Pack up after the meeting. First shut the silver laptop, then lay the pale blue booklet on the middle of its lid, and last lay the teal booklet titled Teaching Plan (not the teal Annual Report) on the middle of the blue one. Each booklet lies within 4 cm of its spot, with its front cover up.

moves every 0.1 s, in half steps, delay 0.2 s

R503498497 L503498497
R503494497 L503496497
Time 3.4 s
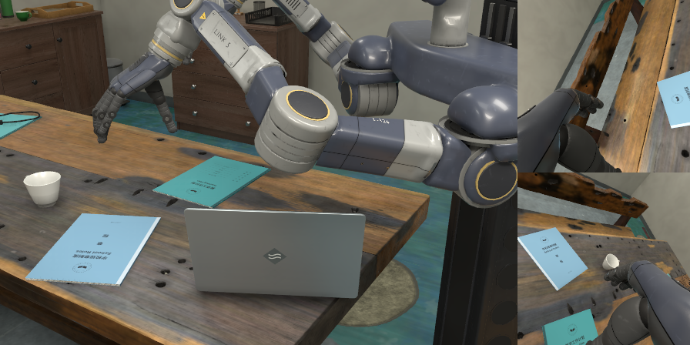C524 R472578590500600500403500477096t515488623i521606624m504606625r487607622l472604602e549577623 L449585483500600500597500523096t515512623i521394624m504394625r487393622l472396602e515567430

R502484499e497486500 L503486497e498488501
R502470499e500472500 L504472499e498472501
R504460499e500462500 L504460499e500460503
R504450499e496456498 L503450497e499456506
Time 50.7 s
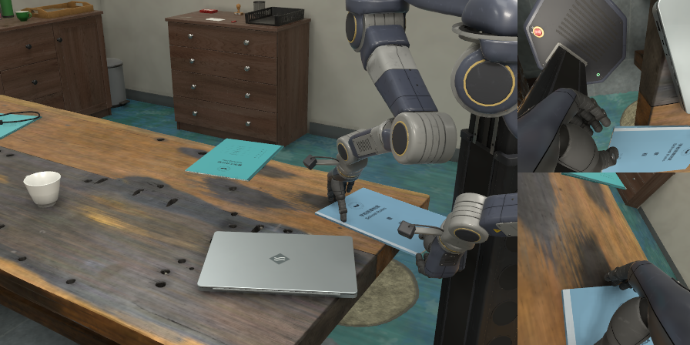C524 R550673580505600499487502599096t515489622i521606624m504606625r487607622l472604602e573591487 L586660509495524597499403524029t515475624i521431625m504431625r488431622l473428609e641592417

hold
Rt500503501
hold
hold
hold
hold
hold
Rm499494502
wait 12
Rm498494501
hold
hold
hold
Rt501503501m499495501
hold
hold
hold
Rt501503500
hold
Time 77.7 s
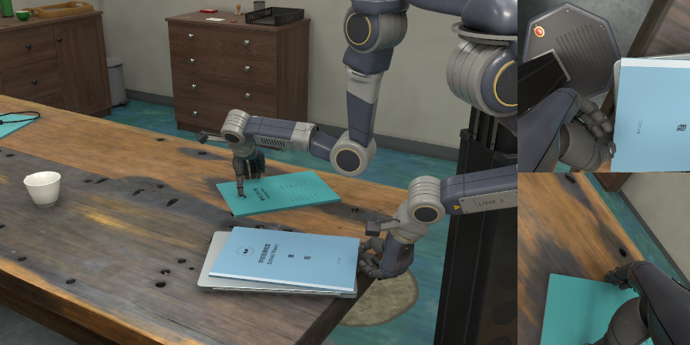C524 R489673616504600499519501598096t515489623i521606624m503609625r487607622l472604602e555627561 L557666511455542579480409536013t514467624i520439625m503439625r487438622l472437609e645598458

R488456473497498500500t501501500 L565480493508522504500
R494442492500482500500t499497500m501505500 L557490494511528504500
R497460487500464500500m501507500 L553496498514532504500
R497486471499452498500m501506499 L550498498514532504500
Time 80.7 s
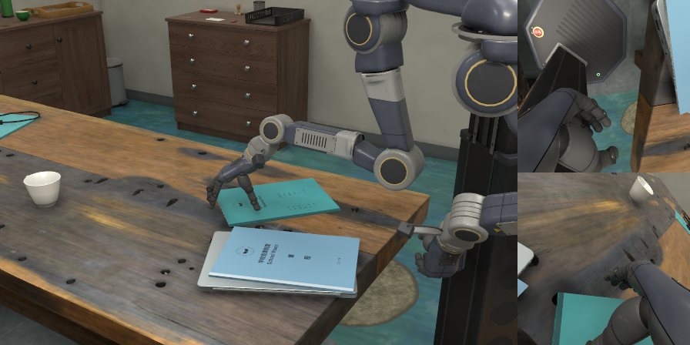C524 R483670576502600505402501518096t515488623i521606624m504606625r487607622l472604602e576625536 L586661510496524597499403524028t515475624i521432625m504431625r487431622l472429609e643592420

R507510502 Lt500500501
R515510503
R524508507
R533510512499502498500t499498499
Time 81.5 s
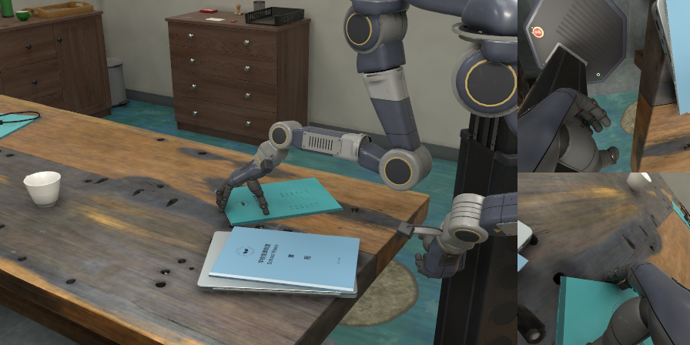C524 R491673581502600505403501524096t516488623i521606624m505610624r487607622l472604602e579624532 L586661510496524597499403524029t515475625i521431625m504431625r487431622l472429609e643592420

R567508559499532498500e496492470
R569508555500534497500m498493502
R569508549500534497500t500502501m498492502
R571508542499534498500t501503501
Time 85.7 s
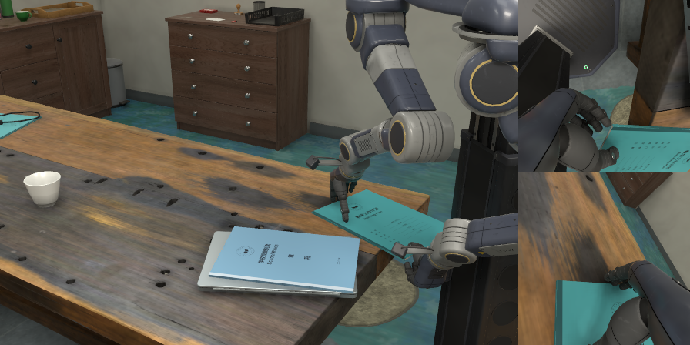C524 R551673581505600500488500599096t515490623i521606624m504607625r487607622l472604602e572591486 L585676526491517598499401517029t515475625i521431625m504431625r487431622l472429609e636604428

Rt499504501 L499500514
L499500506
Rt499504501
hold
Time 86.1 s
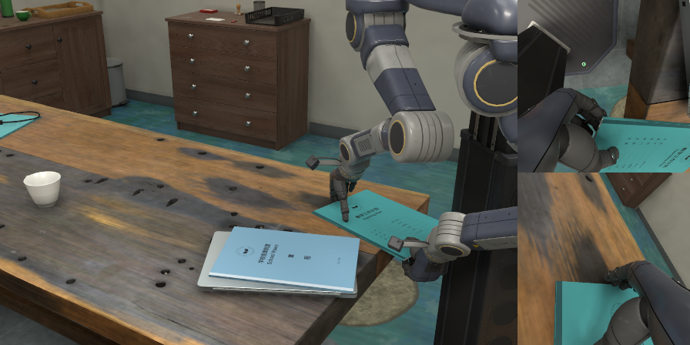C524 R551673581505600501488500599096t515489622i521606624m504606626r487607622l472604602e572591486 L584676530491517598499402517029t515475625i521431625m504431625r487431622l472429609e636606434

hold
Rm500490501
Rm500491501
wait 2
Lt500497500i500502500m500501500r501503500l500502500
Lt500494500i500505500m500504500r501506500l500505500
Lt500494500i500505500m500504500r500506500l500505500
Lt500494500i500506500m500504500r500506500l501505500
Rm501492502 Lt500495500i500506500m500505500r500506500l501505500
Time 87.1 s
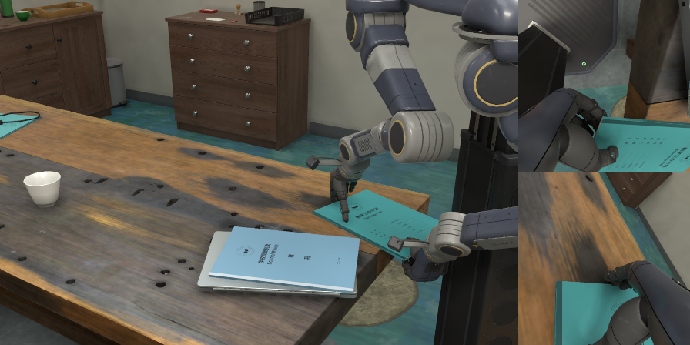C524 R551673581505600500488500599096t515489623i521606624m504606625r487607622l472604602e572591486 L584676530491517598499402517024t515472625i521434626m504432625r488434622l472431609e636606434

Lt500495500i500506500r500506500l500505500
Lt500494500i500506500m500505500r500506499l500505500
Lt500494499i500506499m500505500r500506499l500505500
Rm500491501 Lt500494499i500506499m500505500r500506500l500505500
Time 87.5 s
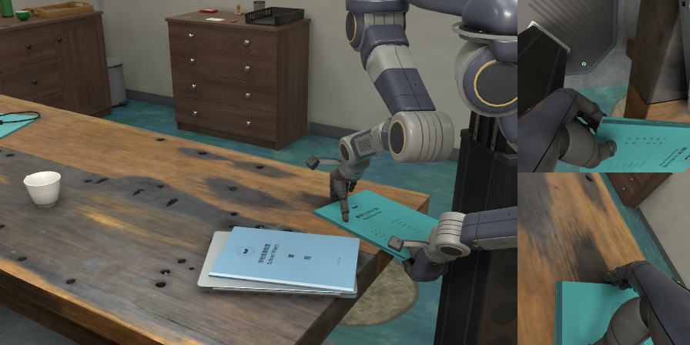C524 R551673581505600500488500599096t515489623i521606624m504606625r487607622l472604602e572591486 L584676530491517598499402517010t515465625i521441626m504438625r488441622l473438609e636606434

Lt500498500i500501500m500505500r500500499l500505500
Lt499500500m500505500r500499499l500504500
Rm500492501 Lm500505500
Lt501487495i499508497m500502498r500502499l500503500
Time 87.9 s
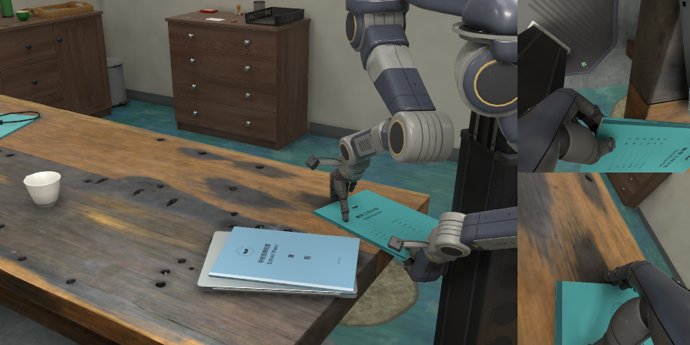C524 R551673581505600500488500599096t515489623i521606624m504606625r487607622l472604602e572591486 L585676530491517598499402517002t515462625i522445626m504444625r487445622l472444609e636606434

Lt503471488i498516494m500506496r501503499
Lt506460477i498522489m500510493r501505498
R500504497 Lt506461477i498523488m501511493
R498494501e510502502 Lm501512494
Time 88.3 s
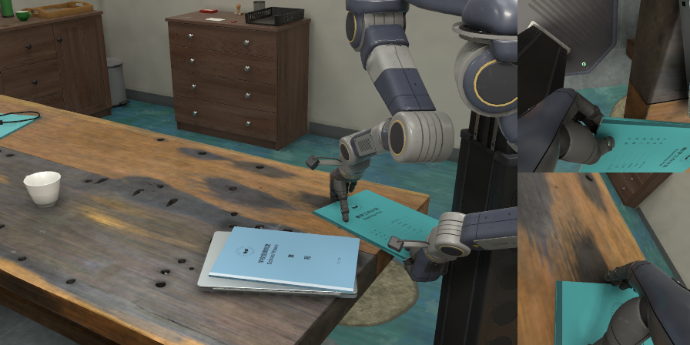C524 R551673581505600500488500599096t515489623i521606624m504606625r487607622l472604602e572591486 L584676530491517598499401517000t515459624i521446626m504445625r487444621l472448609e636606434

R490472510t500502500e522506508
R482452522t501497500e519512510 Le495504494
R467448542500496500500t501496500m499502500
R450460559500490500500t500497500m500507499
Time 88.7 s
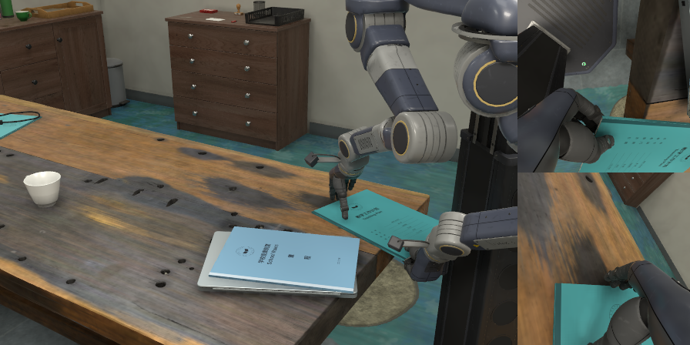C524 R551670582505600499488501599095t514492623i521606624m504600626r487607622l472604602e574591487 L584676530491517598499401517000t515458624i522446626m504445625r488444621l472449609e637606434

R438472569498486501500t500499500m500507499 L500494500
R432480574500486503500 L500482500503500500500
R431482577500484503500 L503462500506500501500
R432482574500484503500 L504442499508500501500
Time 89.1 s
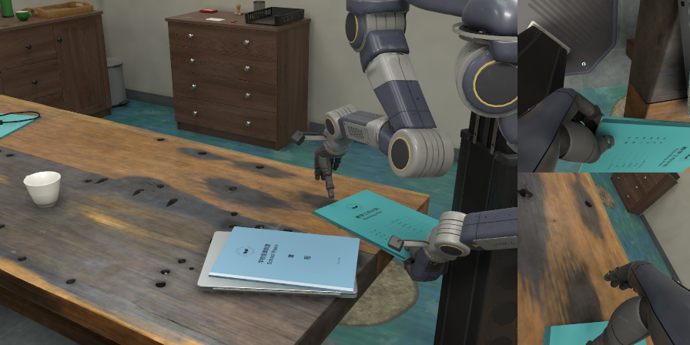C524 R541661593505600499481502598096t515488623i521606624m504605625r487607622l472604602e575604497 L585675530491517598499402517000t515458624i522446626m504445625r488444621l472449609e636606433

R432482574501484502500 L504430499510500500500
R433482576501484502500 L503426497510500500500
R432482574500486503500 L503426497511500501500e511476475
R432482574500486503500 L504426499513500503500e510478474
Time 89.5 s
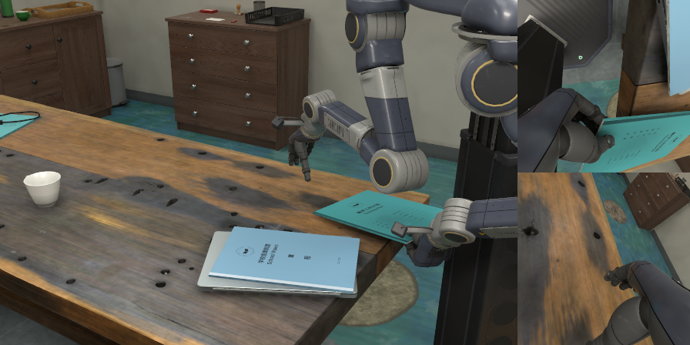C524 R525657610503600500470501595096t515488623i521606624m504606625r487607622l472604602e571621520 L585663530491512599499401512000t516458624i522445626m504446625r488446620l472449609e640601430

R432482574501484502500 L504428499511500501500e511478478
R434480575501484502500 L503430497511500501500
R434480575501486502500 L502444499510500502500
R433482573501486502500 L503462500507500502500i497524488r500501500
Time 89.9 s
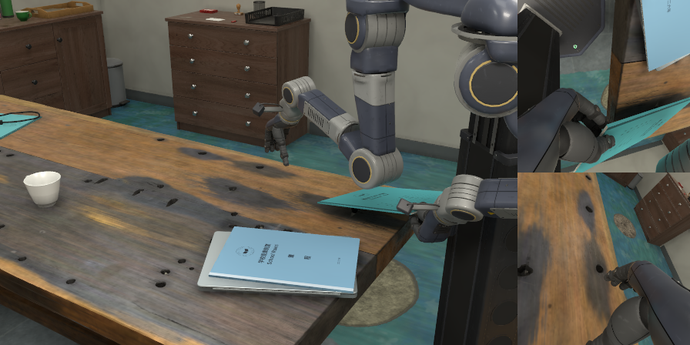C524 R510654627503600500459501591096t515488623i521606624m504606625r487607622l472604602e564628545 L586647529491505599499400505000t516459624i522446626m504446625r488447620l472449609e643596426

R433482573501484504500e472482598 L502478499506500501500
R432482574501484504500
R434482575503486503500
R435480572503486503500
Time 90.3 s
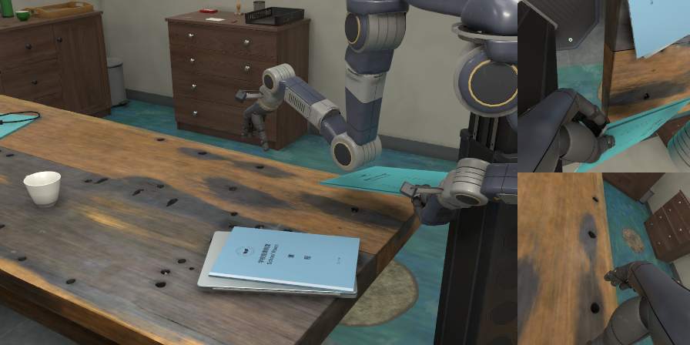C524 R494650644502600500448501585096t515488623i521606624m504606625r487607622l472604602e557626568 L586638529491501600500400501000t516459624i521445626m504446625r488448620l472449609e645592425

R449484558500488503500 L500500500
R465490536500492503500 L500500500503500500500
R481494518 Lt503462478
hold
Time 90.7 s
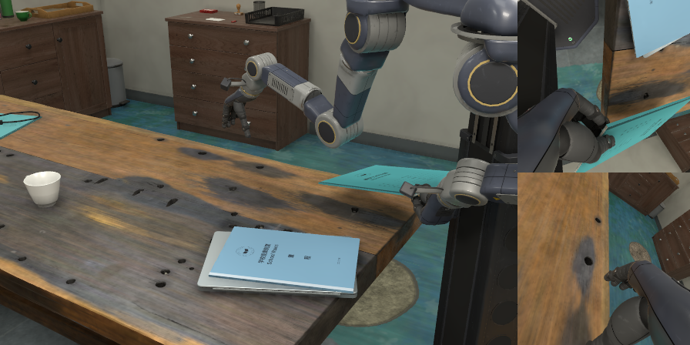C524 R481646659501600499439501579096t515488623i521606624m504606625r487607622l472604602e549618586 L586638529491501600500400501000t516459624i521445626m504446625r488448620l472449609e645592424

R502498499
hold
hold
hold
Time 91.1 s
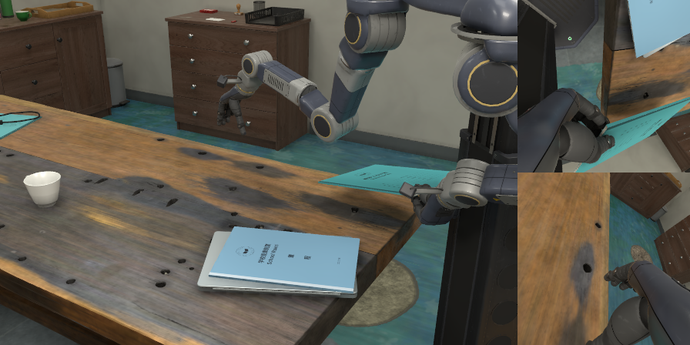C524 R478645662500600499438500579096t515488623i521606624m504606625r487607622l472604602e547616589 L586638529491500600500400500000t516459624i521445626m504446625r488448620l472449609e644593424

L502498499
L503498497
hold
hold
L493502488503494500500
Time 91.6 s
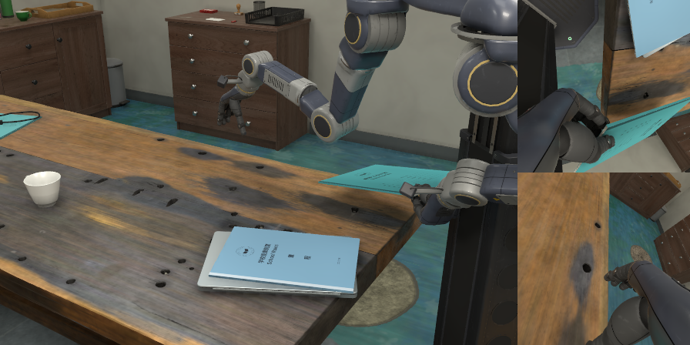C524 R478645662500600500438500579096t515488623i521606624m504606625r487607622l472604602e547616589 L586638529491500600500400500000t516459624i521445626m504446625r488448620l472449609e645592424

L481504474503488500500
L466508455501480502500
L453512440501472502500
L447514432503466500500e501476473
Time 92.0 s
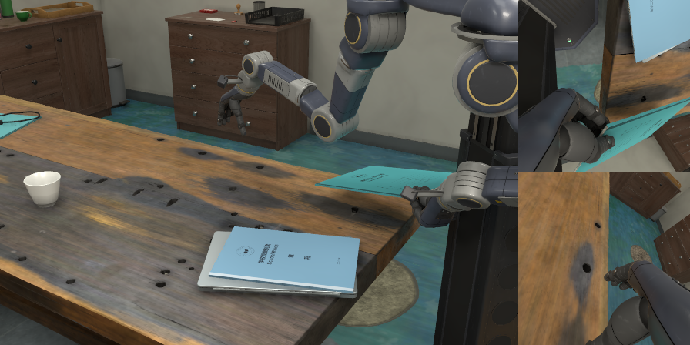C524 R478645662500600500438500579096t515488623i521606624m504606625r487607622l472604602e547616588 L584638527486500599500400500000t516459624i521445626m504446625r488448620l472449609e645591423

L445514434503464500500e499478477
L445514434503464500500e499482480
L445514434501466502500i498525487r500500501e499488486
L447516432500466500500e500492490
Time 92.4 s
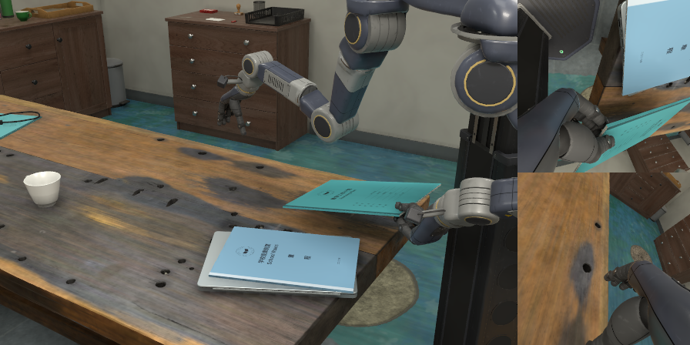C524 R478645662500600500438500579096t515488623i521606624m504606625r487607622l472604602e547616588 L572641513463500593500400500000t516459624i521445626m504446625r488448620l472449609e645586418

L448516434500466500500e502496499
L457528445499472498500r500502499e504506515
L469542459496478495500e507514531
L487552477492486494500e505520537
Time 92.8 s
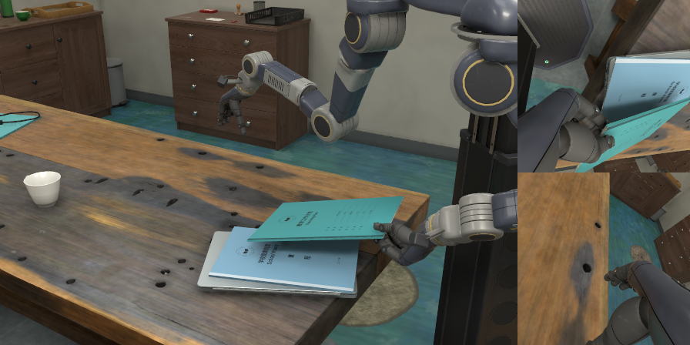C524 R478645662500600500438500579096t515488623i521606624m504606625r487607622l472604602e547616588 L559645497441500580500400500000t516459624i521445626m504446625r488447621l472449609e646584416

L502558493490496490500e506522542
L507558499488500489500e510520559
L507554499484500487500e514516577
L506542501480500482500e513512595
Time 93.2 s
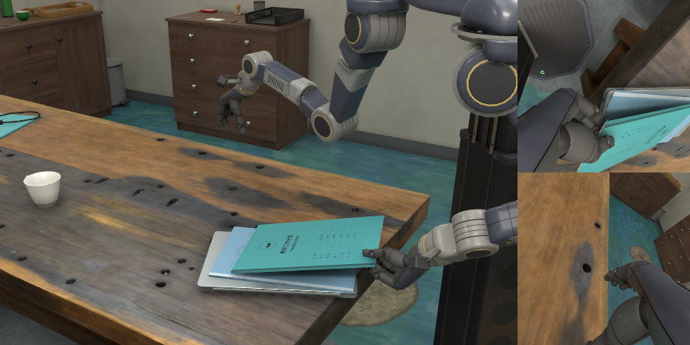C524 R478645662500600500438500579096t515488623i521606624m504606625r487607622l472604602e547616589 L554656491433508573494400506000t516459624i521446625m504447624r488448621l472449609e647588424

L503532500481500480500e510506603
L499520498483500483500e503504583
L499512498488500489500e499504552
L500506497495500494500t504464479m501512493r501506497e499502527
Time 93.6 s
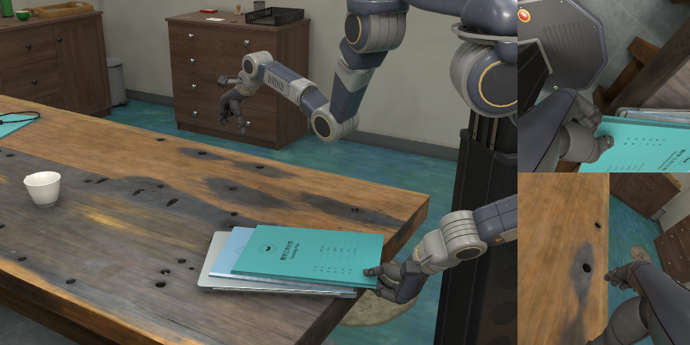C524 R478645662500600500438500579096t515488623i521606624m504606625r487607622l472604602e547616588 L555667492435526571482403519000t515458624i521446625m504445625r487445622l472449609e650590444

Le499502508
L502500499499500498500
hold
hold
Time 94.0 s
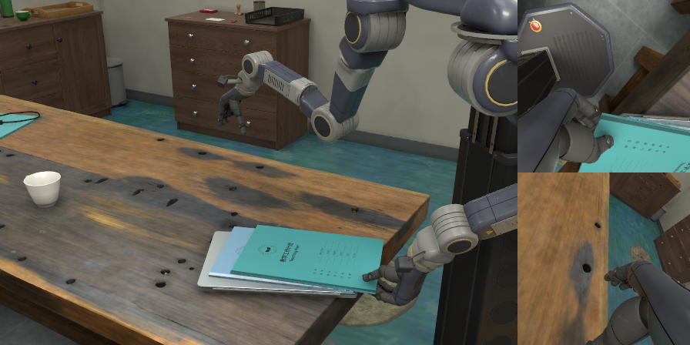C524 R478645662500600500438500579096t515488623i521606624m504606625r487607622l472604602e547616588 L555669491436533570477406524000t514458624i521446626m504445625r487444622l472449609e650591450

L502502499t503472486i499519491m501510495r500505498
L502504496t501490497i500507498m500503499r500502499
L502504496t500501500i501499500m500499500r500499500l500499500
L505504496t500502500i501498500m500498500r501498500l500497500
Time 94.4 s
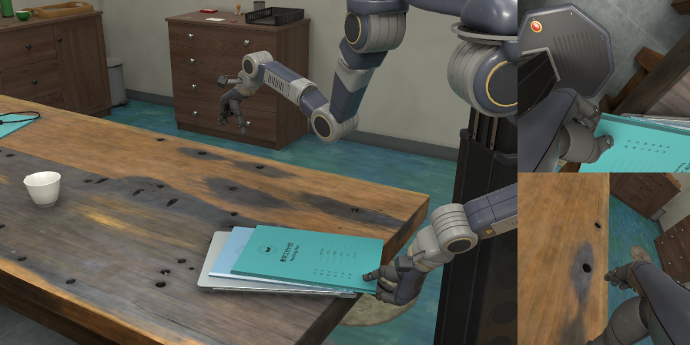C524 R478645662500600500438500579096t515488623i521606624m504606625r487607622l472604602e547616588 L555669492436534569477406525000t514458624i520445626m504445625r487443622l472449609e650591451

L517504496t500502499i500497499m500497499r500497500l500496500
L533502496t500502499i500496500m500496500r500495500l500495500
L546500496t501505499i500496500r500497500l501493500e519464479
L551498499500502500500t501505500l500493500e518462478
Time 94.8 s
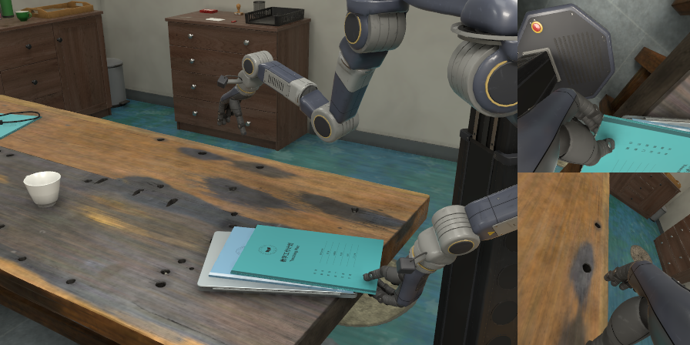C524 R478645662500600500438500579096t515488623i521606624m504606625r487607622l472604602e547616588 L557670491436534569477406525005t514463624i521443625m504443625r487441622l472446609e651590450

L539494519496510498500r500500499l500495500e513472503
L526490541495516497500t500501501e505486532
L518488553493520495500l500499500e503492544
L512486555493522495500t500499500
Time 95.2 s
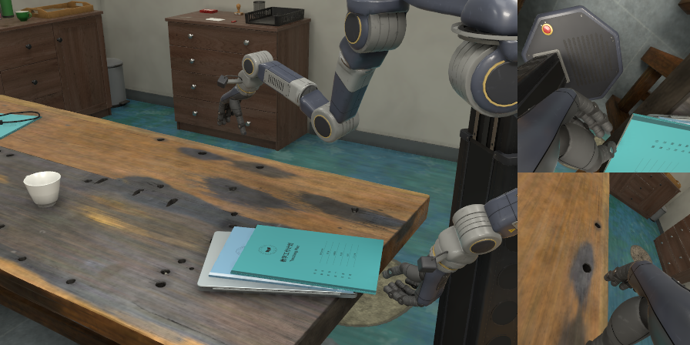C524 R478645662500600500438500579096t515488623i521606624m504606625r487607622l472604602e547616588 L567669493439535571477406527013t515468624i521439625m504440626r487438622l472438609e654583448

L509486549495520497500e495506525
L506490539496516498500e494514505
L492494522499510498500e490526490
L477498506e482538484
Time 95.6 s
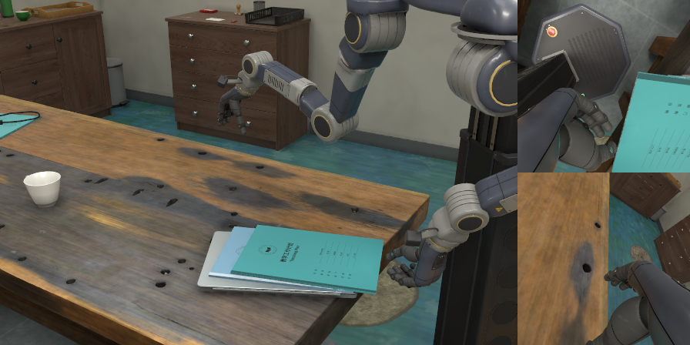C524 R478646662500600500438500579096t515488623i521606624m504606625r487607622l472604602e547616588 L570667505452541577479409535013t515467624i521439625m504440626r487438621l472437609e654582456

L467500501e479540494
L460500502e478538508
L458500503500500500500e476538515
L460500502e475536513
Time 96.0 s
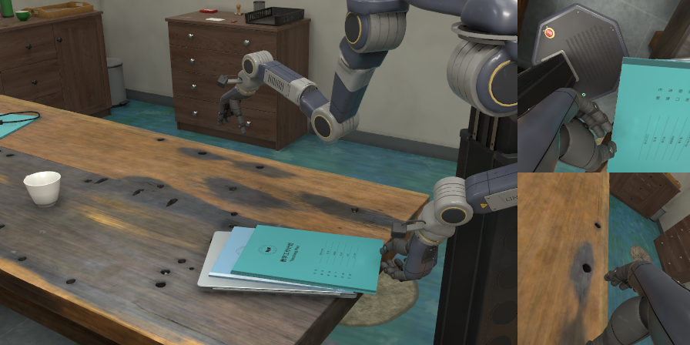C524 R478645662500600500438500579096t515488623i521606624m504606625r487607622l472604602e547616588 L566666508456542579480409537012t515467624i521439625m504440626r487438621l472437609e651589454

L463500502e476532512
L470500501e479526509
L484500500i501500500
hold
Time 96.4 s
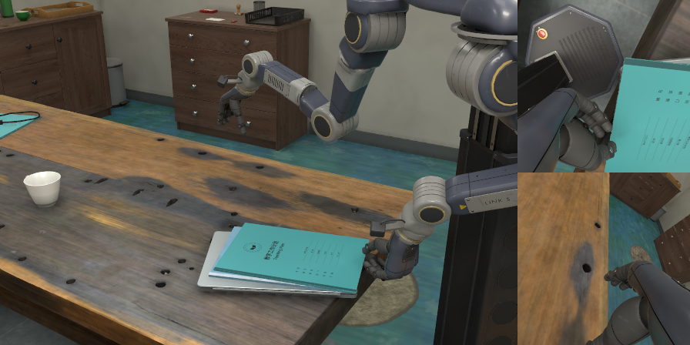C524 R478645662500600500438500579096t515488623i521606624m504606625r487607622l472604602e547616588 L557666509456542579480409537012t515467624i521439625m504440626r487438621l472437609e646597457

hold
L509494498t500504500i500496500m500495500r500496500l500496500
L520488496t500513500i500486500m500487500r500489500l500487500
L539480494t500520500i500479500m500480500r501486501l500484500
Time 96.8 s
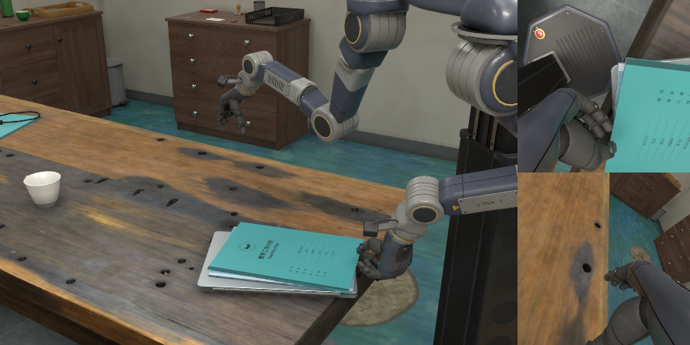C524 R478645662500600500438500579096t515488623i521606624m504606625r487607622l472604602e547616588 L555666509456542579479409537012t515467624i521439625m504440626r487438621l472437609e644598458

L554472490501504502500t500520500i500480500m500484500r500482500l500483500
L564466481504510502500m500488500r500486500l501490500e532452429
L568462473507516502500l501495500e518464377
L564462468508518504500l500497500e502464361
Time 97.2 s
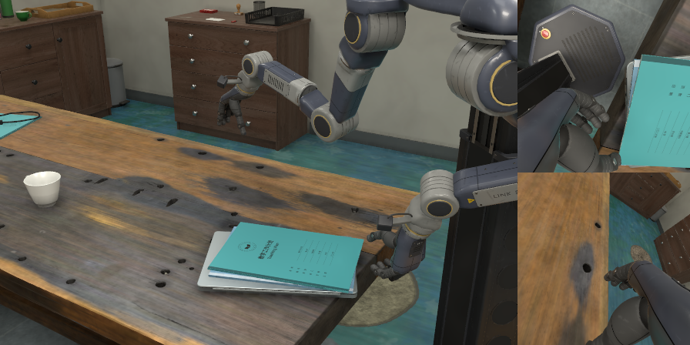C524 R478645662500600500438500579096t515488623i521606624m504606625r487607622l472604602e547616588 L563662508457542580480409537051t515486624i522419626m504421626r488423622l472420610e650590455

L557464469509518505500l500497500e488460372
L542474476508516504500e481470399
L526484484504510502500e484480436
L512492493l500499500e490490469
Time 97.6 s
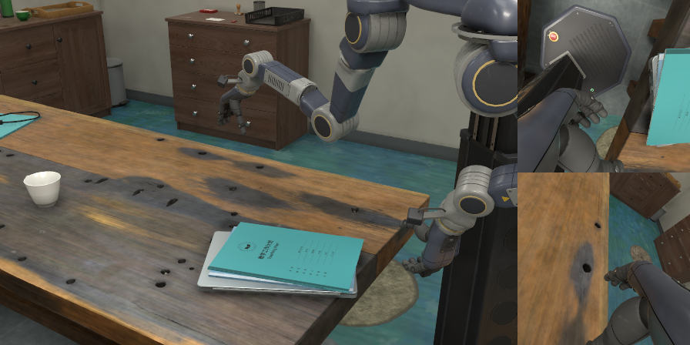C524 R478645661500600500438500579096t515488623i521606624m504606625r487607622l472604602e547616588 L577653502467536587487407534062t515492624i521414625m504415626r487414622l472412610e651581427

L504498499l500500499e496498493
Le500502500
hold
Ll500499500
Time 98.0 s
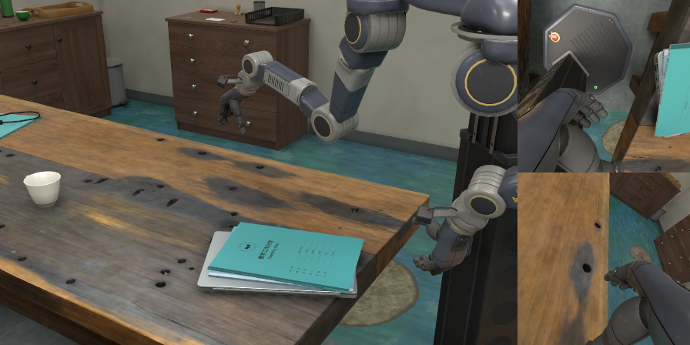C524 R478645662500600500438500579096t515488623i521606624m504606625r487607622l472604602e547616589 L581651500470534589489406532062t515492624i521414625m504415626r487414622l473412610e649579418

Ll500499500
hold
Ll499498499
hold
Ll499499499
Ll500499500
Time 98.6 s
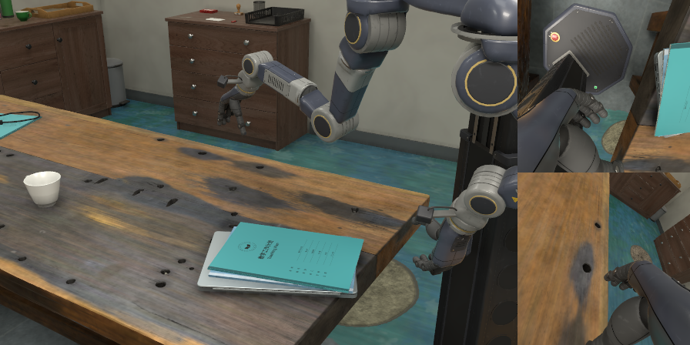C524 R478645662500600500438500579096t515488623i521606624m504606625r487607622l472604602e547616589 L581651500470534589489406532062t515492624i521414625m504415626r487414622l473414610e649579418

Ll500499500
hold
Ll500498499
hold
Ll500499499
Ll500499500
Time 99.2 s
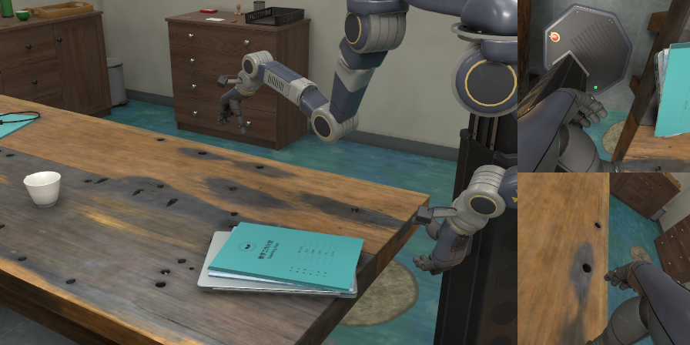C524 R478645662500600500438500579096t515488623i521606624m504606625r487607622l472604602e547616589 L581651500470534589489406532062t515492624i521414625m504415626r487414622l473415610e649579418

Ll500499500
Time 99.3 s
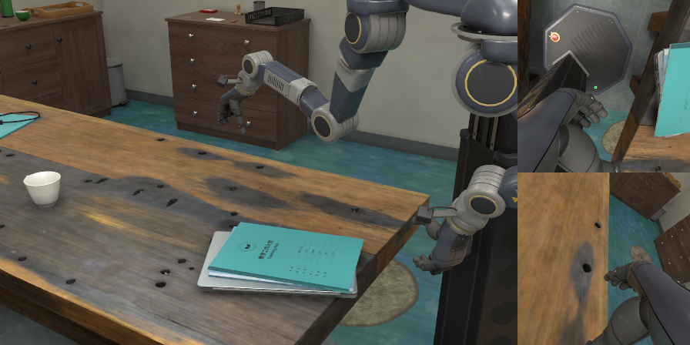C524 R478645662500600500438500579096t515488623i521606624m504606625r487607622l472604602e547616589 L581651500470534589489406532062t515492624i521414625m504415626r487414622l474416611e649579418

Ll498495498
hold
Ll499499499
hold
Ll500499500
Ll499494498
hold
Ll500499499
hold
hold
Ll499494498
hold
hold
hold
Ll499500500
hold
Ll500499500
Ll499494498
hold
hold
Ll500499500
hold
hold
Ll499498499
hold
hold
Ll500499500
Ll500499500
hold
Ll500498499
hold
Ll499496499
Ll500499500
Ll500499499
Ll500498499
Ll500499499
Ll500499500
hold
Ll498494498
hold
Ll499499499
hold
Ll500499500
Ll499494498
hold
Ll500499499
hold
Ll500499500
Ll499494498
hold
Ll499499499
hold
Ll500499500
Ll499494498
hold
Ll500499499
hold
Ll500499500
Ll498494498
hold
hold
Ll500499500
hold
hold
Ll500498499
hold
hold
Ll500499500
Ll499500500
Ll499499499
Ll499497499
Ll499495499
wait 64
done
